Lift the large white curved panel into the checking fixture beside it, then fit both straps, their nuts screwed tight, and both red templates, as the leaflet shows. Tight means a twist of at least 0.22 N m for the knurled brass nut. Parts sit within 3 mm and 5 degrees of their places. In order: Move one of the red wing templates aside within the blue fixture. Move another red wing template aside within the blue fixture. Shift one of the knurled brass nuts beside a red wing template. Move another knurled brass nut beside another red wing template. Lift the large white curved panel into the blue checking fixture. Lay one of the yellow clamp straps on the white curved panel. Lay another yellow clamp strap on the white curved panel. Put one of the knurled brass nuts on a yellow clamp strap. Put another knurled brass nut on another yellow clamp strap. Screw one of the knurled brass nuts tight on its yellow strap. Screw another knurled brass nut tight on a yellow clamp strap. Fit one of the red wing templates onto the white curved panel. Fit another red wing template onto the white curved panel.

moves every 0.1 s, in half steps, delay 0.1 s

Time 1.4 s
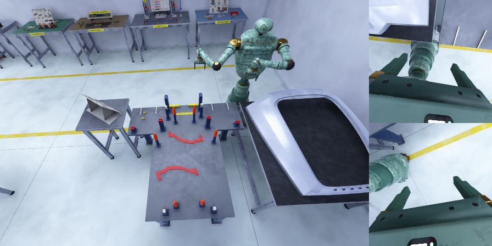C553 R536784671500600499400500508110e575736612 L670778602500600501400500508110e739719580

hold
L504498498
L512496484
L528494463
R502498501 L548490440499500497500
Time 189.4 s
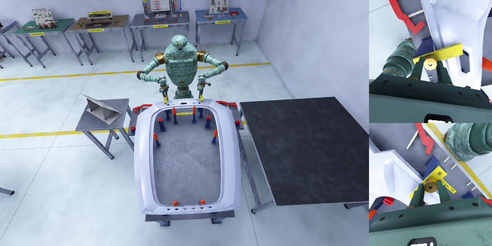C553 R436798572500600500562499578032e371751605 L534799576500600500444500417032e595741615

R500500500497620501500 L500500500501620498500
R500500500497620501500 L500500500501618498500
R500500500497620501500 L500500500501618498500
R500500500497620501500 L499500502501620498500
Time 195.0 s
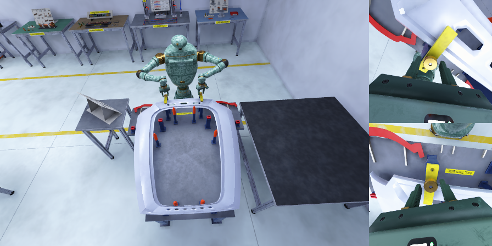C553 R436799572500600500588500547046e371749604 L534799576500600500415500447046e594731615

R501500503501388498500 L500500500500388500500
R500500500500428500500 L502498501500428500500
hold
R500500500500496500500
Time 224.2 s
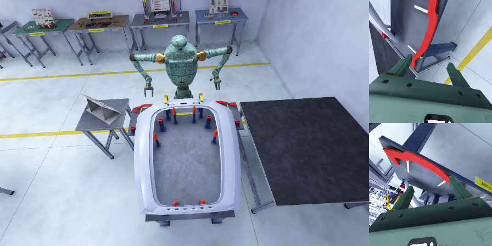C553 R372841616500575434571547552088e341738670 L594840636515576437483565574088e617733684

R485494526498436540500
R485492526499436541500
R485492526499436541500e504474516
R487494527498436540500
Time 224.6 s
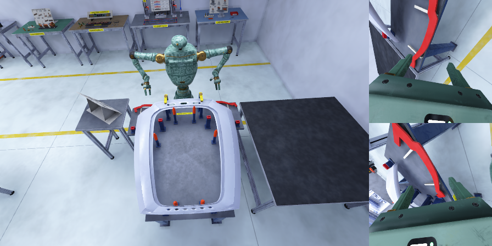C553 R369840621509575434523562575088e342732673 L594839636515576437483565574088e617733684

R487496527497438537500
R490496517499462525500
R495498504499486509500
hold
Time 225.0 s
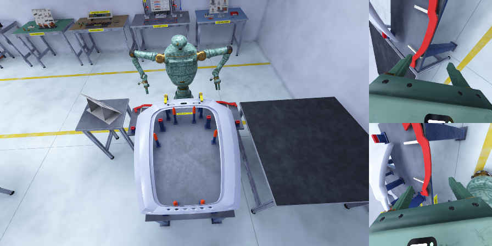C553 R367839626514577437482564574088e342728675 L594840636515576437483565574088e617733684

hold
hold
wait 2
R503498499
hold
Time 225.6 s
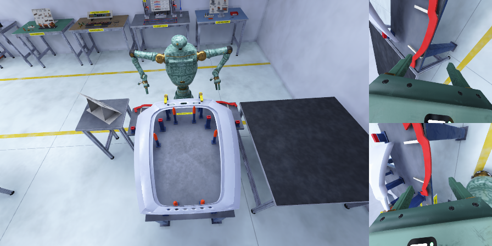C553 R367839626515576437483565574088e342728675 L594839636515576437483564574088e617733684

hold
hold
R492532482475502495483 L500528479476500493482
R489560464450502490465 L498556460450500487464
R491572456439498486500 L489568447436502486500
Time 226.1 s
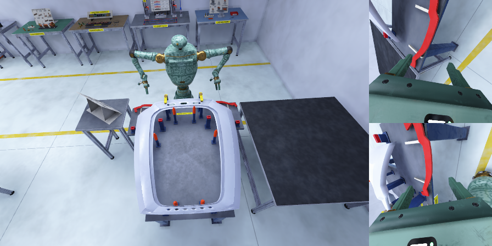C553 R366841624515572432484569570084e342732673 L595842635516572433484569571078e617737682

R491568456439498486482e522666409 L486564448436504486483
R493568459439500486500e545674443 L484562452437502485500
R493568468441502487486 L484560459439502486487
R495558469447500488500 L486552464447500488500
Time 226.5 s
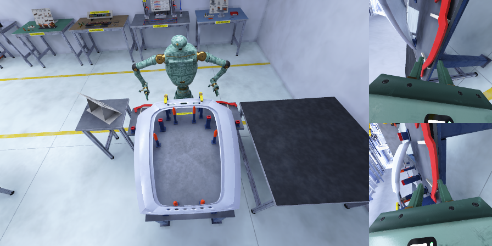C553 R364856615520535409493594535035e345765656 L593855624520534408493594533035e612771664

R496548470457502491500 L491542467459500491500
R501536470467502493500 L497530466472500493500
R505520468 L504516465486498497500
R505506464496504500500 L508506463496498500500
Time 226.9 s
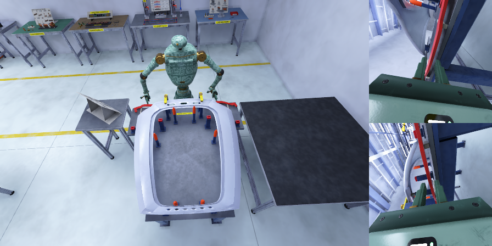C553 R363867608521502402500600502021e361794658 L591864616520502402500600502022e598793664

R505500464 L508500466
R507502467 L506500469
R506500469 L508500470
R505500475 L505500475
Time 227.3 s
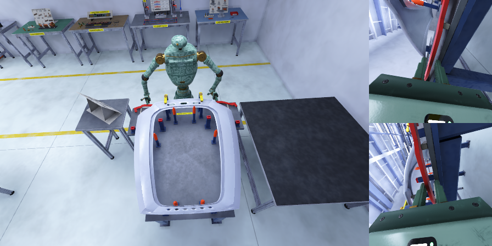C553 R364868601520500402500600500022e364795655 L592865609521500402500600500022e596794661

R502500485 L503498486
R500500496500500500478 L501498494500500500479
hold
hold
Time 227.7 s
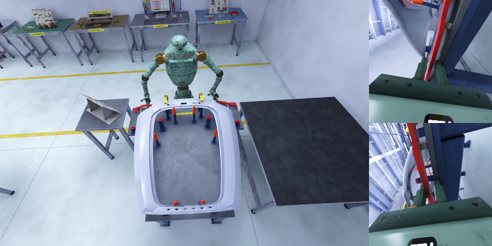C553 R364867598520500402500600499013e364795653 L593865607521501402500600500019e596794660

hold
hold
hold
hold
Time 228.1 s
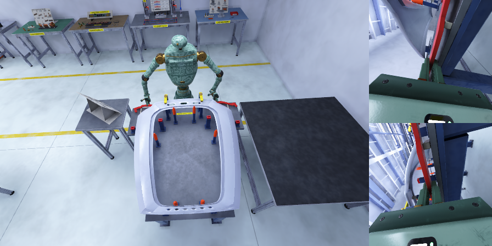C553 R364866597519498402501600498008e364796654 L593866606521501402499600501008e596794659

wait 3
L498496499
hold
hold
R501490503508500502500 L497474498
R502468501511500504500 L497450498
R499446497515506506500 L498432499497500498500
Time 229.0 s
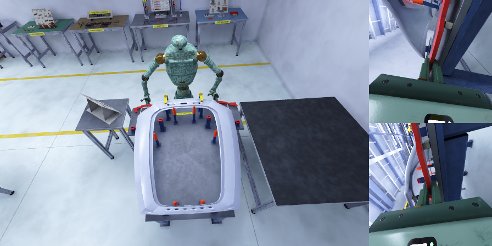C553 R365866598519500402501600500008e362794653 L593864606521501402499600501008e598792659

R500438493519512504500 L501424503497500498500
R502434489528520504500 L501410503
R501436487535526507500 L500396500e545420510
R503438488540528507500 L498388499e541416512
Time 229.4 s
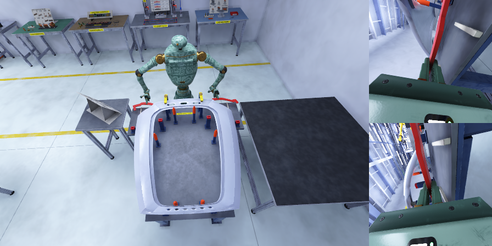C553 R365855596510518402497598517007e349773651 L593848606522501402500600501008e607780661

R503438488540528507500 L500386500
R502438492540528507500 L501388498
R501442494538528506500 L502392489497500501500
R498448496537530503500 L506400473507496504500
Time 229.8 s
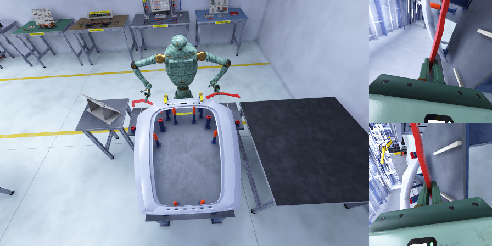C553 R365842594488548413498588548008e342752657 L593825605521501402500600501008e615761666

R497452498537532500500 L511410456516494509500
R494456503531540490500 L514418439523492513500
R491460504524550482500 L516424428528492516500
R487464506522556478500 L515426421529492517500
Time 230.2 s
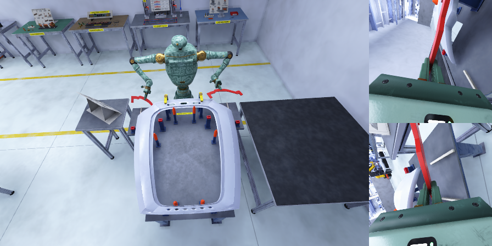C553 R365831594468572438518569570007e341743662 L595804595526518405492598516008e618739679

R486468508522556478500 L516430424529492517500
R484470512522556478500 L516436431529492517500
R486472513521558480500 L516446440529494517500
R487474511520554481500 L514462455534502517500
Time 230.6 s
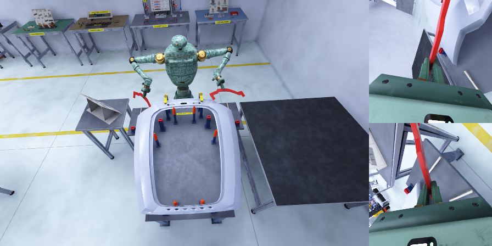C553 R363826595462585464552552567008e341742661 L598793581527540413480591536008e617734682

R488474509520552481500 L512474468538512517500
R488474505520550481500 L513484482541520517500
R487472502520552481500 L512494491543524518500
R488470497520554481500 L515502497547526518500
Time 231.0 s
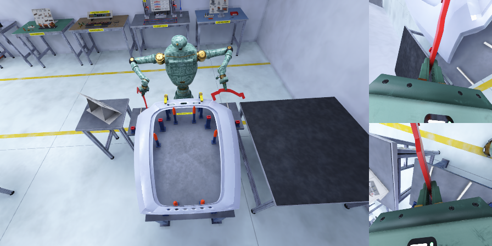C553 R361820597466594493581533549008e341742658 L600787574515567427473574562008e617732680

R489468491523556481500 L516506504551526520500
R486464485516562484500 L521508507554528519500
R485466478506566490500 L531510506555528517500
R485466473500566496500 L545510505557526514500e488576392
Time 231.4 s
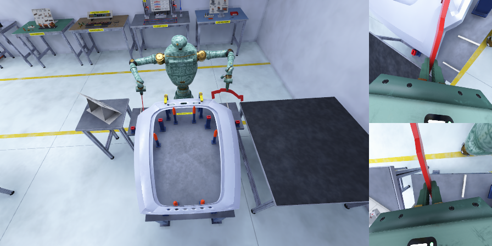C553 R359814596484597519598513517007e342744652 L604788574491589456479542588008e618738670

R486464469497566498500 L557508505560524509500e473560374
R487462463496566500500 L550504501546520504500
R486462460496566500500e504494477 L526502499523512500500
R486462455494564499500e506492473
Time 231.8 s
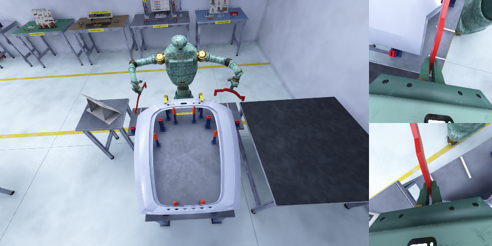C553 R356806589497597524594510469008e343745648 L614790574478597496494503600008e614750647

R486460453494564499500
R487460451494564499500
R486460448494564499500
R485460445494566499500
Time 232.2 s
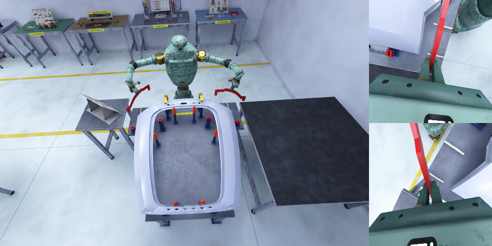C553 R353799579509598519569508428008e344744642 L615790574479598498496501600008e613751645

R486460448496564500500
R484460447494564499500
R484460447494564499500
R487468458496550500500
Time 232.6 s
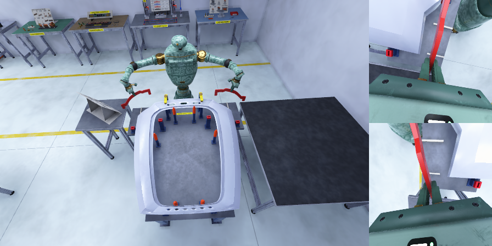C553 R350791568518598510527505404008e347742635 L615790574479598499496501600008e613751645

R495482481497524501500
R499494497
hold
hold
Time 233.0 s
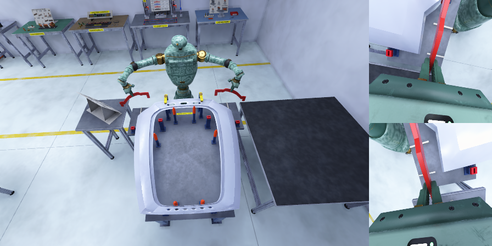C553 R349787562520598504504503400008e348741632 L615790574479598499496500600008e613751645

hold
hold
L501498505
L501500505
hold
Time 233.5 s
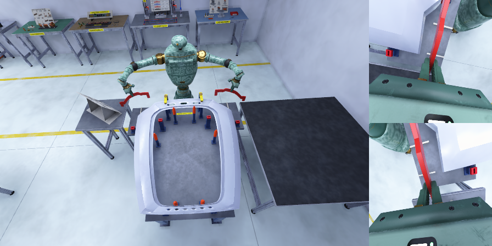C553 R349787562520598504505503400008e348741632 L615791575479598499496500600008e613751645

hold
L500496500
hold
B502500500
B505501500
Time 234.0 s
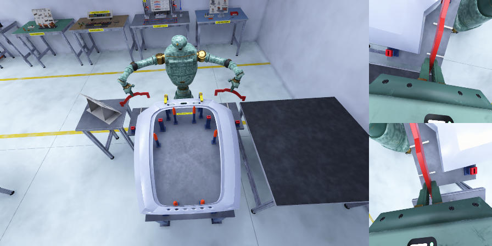C553 R349787562520598504505503400008e348741632 L615791574479598499496500600008e613751645

B510501500
B514501501
B517502501
B520502501
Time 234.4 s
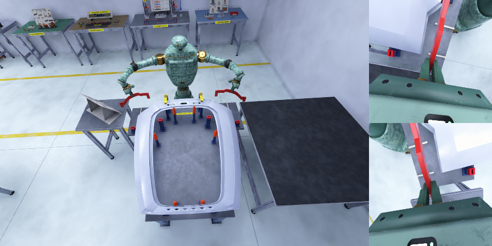C553 R349787558520598504505503400008e349741628 L616791571479598499496501600008e614751642

B523502500
B525502501
B527503501
B529503501
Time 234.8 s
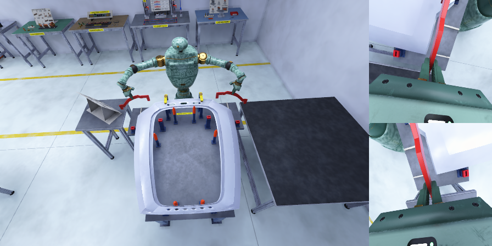C553 R351787549520598504505503400008e350741618 L617791562479598499495501600008e615751633

B529503501
B528503501
B528502501
B526502500
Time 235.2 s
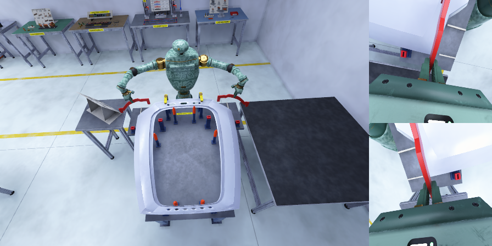C553 R353787536520598504505503400008e352741606 L620791550479598499495500600008e617751621

B524502501
B522502501
B519502501
B515502500
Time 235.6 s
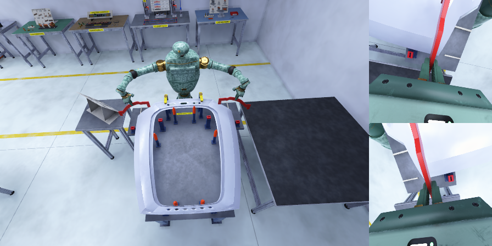C553 R355787526520598504506503400008e354741596 L621791541479598499495500600008e618751611

B511501500
B507501500
hold
hold
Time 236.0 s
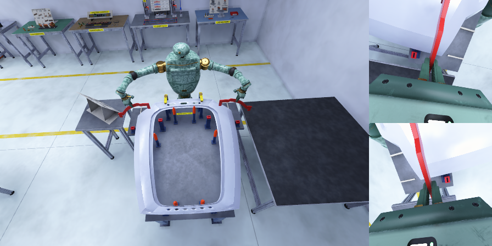C553 R356787521520598504506503400008e355741591 L622791536479598499495500600008e619751607

hold
hold
hold
hold
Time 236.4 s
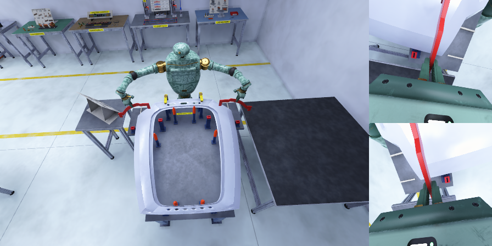C553 R356787521520598504506503400008e355741590 L622791536479598498495500600008e619751606

hold
hold
R499496502
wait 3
R531502483 L470498480
R559508465497500501500 L439500458
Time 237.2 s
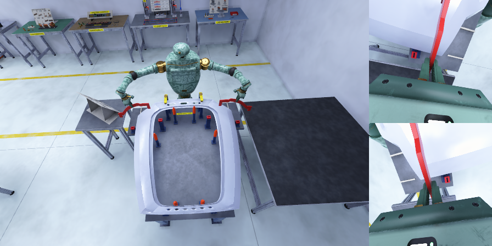C553 R356787521520598504506503400008e355741591 L622791536479598498495500600008e619751606

R573512454496500500500 L423504445
R572512456 L423502445
R572510458497500498500 L423500449
R569512461496500500500 L427500451
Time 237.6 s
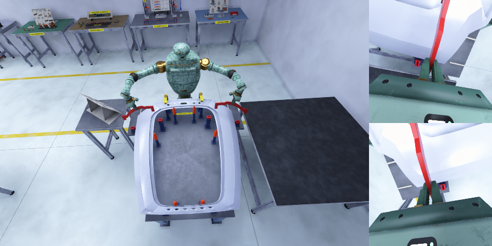C553 R369789512520598502505501400008e358743584 L608792526480598499495500600008e615753597

R556518467 L435510456
R542528476 L446518465
R523538488498502499500 L468532479
R508546498 L486546492
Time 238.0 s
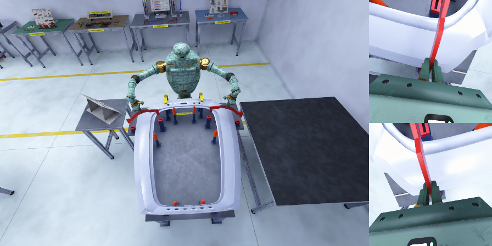C553 R381794505520598501505500400008e363745577 L594794516480598499495500600008e609756588

R499550502 L497554501
R499548502 L501554503
R499536502 L501542503
R499524502 L501526503
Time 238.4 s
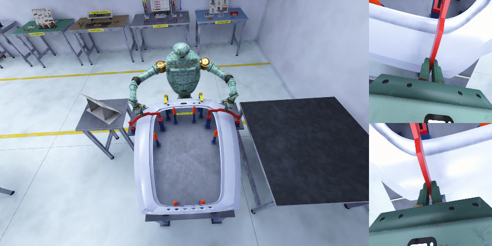C553 R383805504521598500504499400008e364750577 L592806515479598499495500600008e608761588

R498514503 L501514503
R501510503 L501510503
R501508503 L501508503
R500506500 L501510503
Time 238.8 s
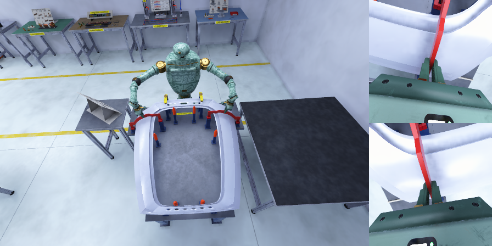C553 R382810504521598500504499400008e364751577 L592810515479598498495501600008e607763588

hold
hold
R502496501
hold
hold
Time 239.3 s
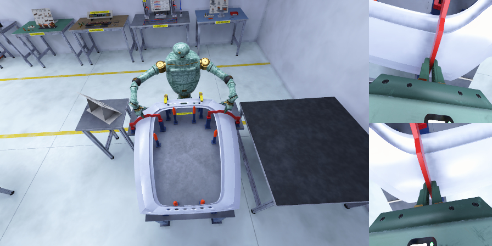C553 R382811504521598500504499400008e364752577 L592810515479598498495501600008e607763588

R502500501
R502504501
R500504500
R500504500
hold
